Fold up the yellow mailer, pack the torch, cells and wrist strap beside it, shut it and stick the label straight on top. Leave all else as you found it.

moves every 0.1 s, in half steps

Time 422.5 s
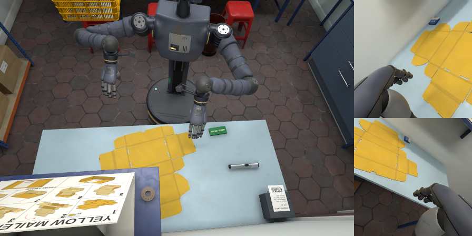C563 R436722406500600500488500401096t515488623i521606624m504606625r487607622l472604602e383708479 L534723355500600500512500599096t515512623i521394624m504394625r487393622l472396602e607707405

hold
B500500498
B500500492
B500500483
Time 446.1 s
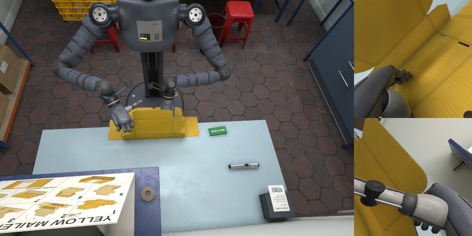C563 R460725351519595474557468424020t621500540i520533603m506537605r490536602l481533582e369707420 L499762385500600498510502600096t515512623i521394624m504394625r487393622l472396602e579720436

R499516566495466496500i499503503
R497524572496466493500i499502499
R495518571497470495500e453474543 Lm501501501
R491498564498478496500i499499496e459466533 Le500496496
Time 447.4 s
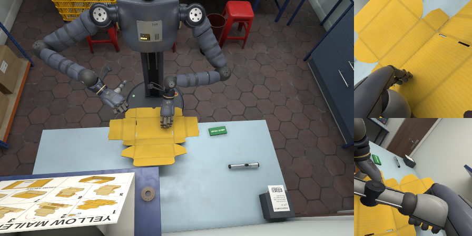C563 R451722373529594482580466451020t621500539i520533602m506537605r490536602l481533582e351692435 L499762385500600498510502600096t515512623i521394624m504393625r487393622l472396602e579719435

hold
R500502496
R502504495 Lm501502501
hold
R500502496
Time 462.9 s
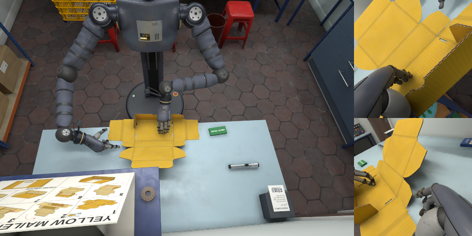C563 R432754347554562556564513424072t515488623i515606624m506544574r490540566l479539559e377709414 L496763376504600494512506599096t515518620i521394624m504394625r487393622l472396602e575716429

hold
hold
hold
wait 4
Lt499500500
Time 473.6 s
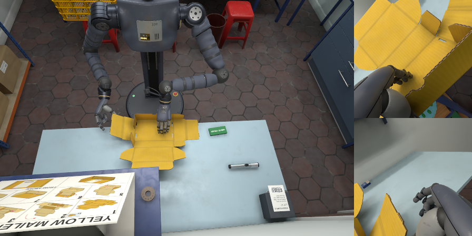C563 R427752368560550437426504433053t515500624i515592625m506544574r490540566l478539560e381739486 L496763376504600494513506599096t515516620i521394624m503393625r487393622l472396602e575716429

R518486474516482471500e441474445
R522490470517480473500t502502500e444470437 Lm502517502
R526492468518480474500e447466431
R530494466519478476500
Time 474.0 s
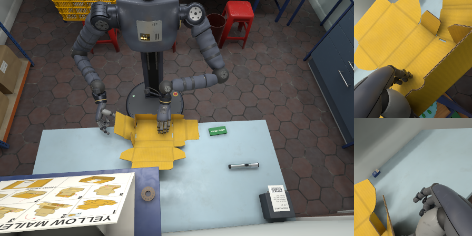C563 R433749362577543453440527425050t515503624i515592625m506544574r490540566l478539560e370733473 L496763376504600494512506599096t515516620i521394624m504393625r487393622l472396602e575717429

R530494466519478476500
R530494466517478477500
R530498466518476479500
R531502465520474482500 Lm501516503
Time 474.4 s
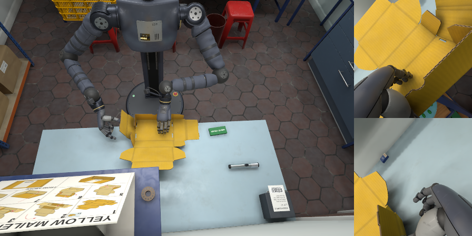C563 R440748356590534474460546421050t516503624i515592625m506544574r490540566l478539560e362724457 L496763376504600494512506599096t515516620i521394624m504394625r487393622l472396602e575717429

R531504465520472487500
R533506464518470488500t501499500
R535508463518470488500
R538508464518470488500
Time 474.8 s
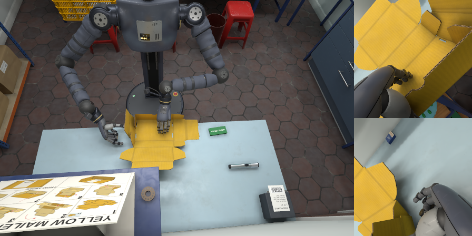C563 R447749349596527499482560422051t516502624i515592625m506544574r490540566l478539560e363719440 L496762376505600494512506599096t515516620i521394624m504393625r487393622l472396602e575717429

R537508467518470491500
R527508474515468499500
R517510482514466506500t500500501
R515510485514466509500
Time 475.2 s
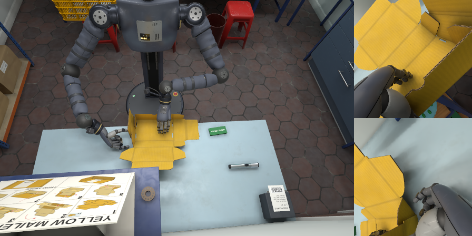C563 R452750346593525526502569428053t516500625i515592625m506544574r490540566l478539560e374720427 L496762376504600494512506599096t515516620i521394624m504393625r487393622l472396602e575717429

R516510487511468508500
R524508490504474500500t500502500 Lm502517502
R531506495499480489500t500503500
R530502502498488483500
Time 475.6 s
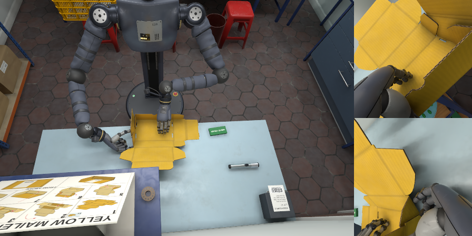C563 R456751345588522543516570431052t515500625i515592625m506544574r490540566l478539560e383719418 L496763376504600494512506599096t515516620i521394624m504394625r487393622l472396602e575717429

R524498507500496479500
R516494517503510480500t500500499i500498501
R510488522508522485500t500503500i501492501m500500499r500500499l501500499 Lm501516503
R505484522519522492500t501505501i501490501m500500497r500500497l501500497
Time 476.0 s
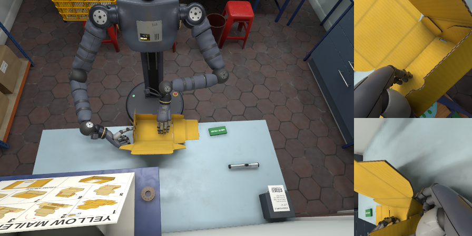C563 R460749349593508536521570432049t514504624i515591626m506544574r490540566l479539559e383723423 L496762376505600494512506599096t515516620i521394624m504394625r487393622l472396602e575717429

R508484519529518498500 Lt501500500
R510486515531516504500t501502500i500495500m500500497r500500497l500500497
R509488513527516508500t501499500i500497500m500500497r500500497l500500498
R511492512511514517500t501497500i500498500r500501498
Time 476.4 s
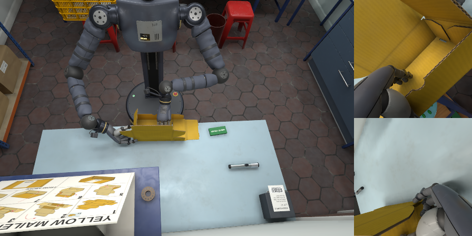C563 R461746351597506525510583445046t515506625i516590626m506544569r490540561l479540556e377722426 L496762376504600494512506599096t515516620i521394624m504394625r487393622l472396602e575717429

R513496511494512523500t501497500i500498500m500500499r500501500
R512498510486512528500t500497500m500500501r500501501l500500501 Lt499499501
R512500510482512530500m500500502r500500502
R512504510480512526500i499497500m500500502l500500502 Lm501515502
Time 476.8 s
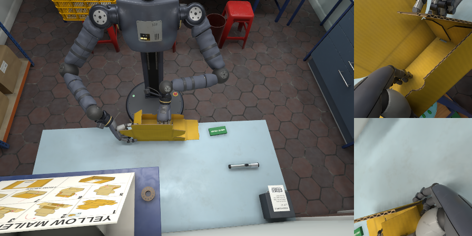C563 R463746353595527515488576436049t516503625i516591625m506544570r490541563l478539557e372718427 L496762376504600494512506599096t515516621i521394624m504394625r487393622l472396602e575717429

R510506510477510521500m500500502
R506512511471508513500t499501499i499496500m500500501l501500500
R504518512466506504500t498502499i499495500m500500499r500500499e484510534
R502520512462504502500t498503500e484514538 Lm501514503
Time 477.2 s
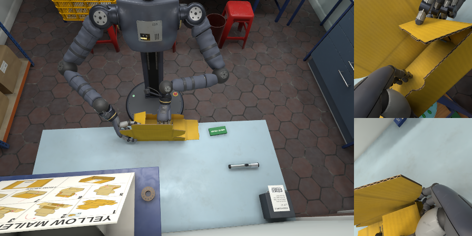C563 R464748354593536502479558421049t518502624i516589625m506544571r490540563l479539557e369719431 L496762376504600494512506599096t515516621i521394624m504394625r487393622l472396602e575716429

R500520513463502504500t497502500i499497500l500500499
R502520512465500507500t497500500i499498500
R503520510464500508500i499499500r500500501
R505520509464498510500m500500501l500500501
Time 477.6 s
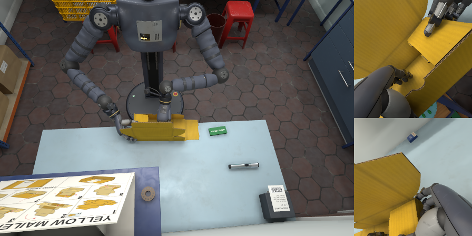C563 R464751356592539493478536409048t519503625i516589625m506544570r490540562l479539556e368723439 L496762376504600494512506599096t515516621i521394624m504394625r487393622l472396602e575717429

R507520510465496512500i499499500
R506522506469500510500t496498500m500500502r500500501
R506524506472504508500l500500501
R503524505483502507500r500500501
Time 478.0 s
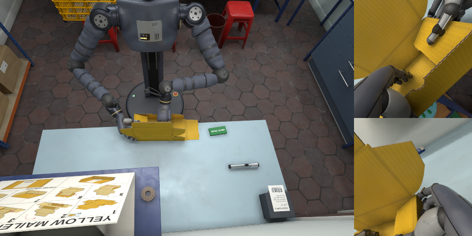C563 R465753357589542483476513404051t525501624i515591625m506544572r490540564l478539557e372730446 L496762376504600494512506599096t515516621i521394624m504393625r487393622l472396602e575717429

Ri500498501
Rt489500500m500500501
Lm501515502
R502520499498502501500t492500500l501500501
R502516492507508505500t492499500i500498500r500500501
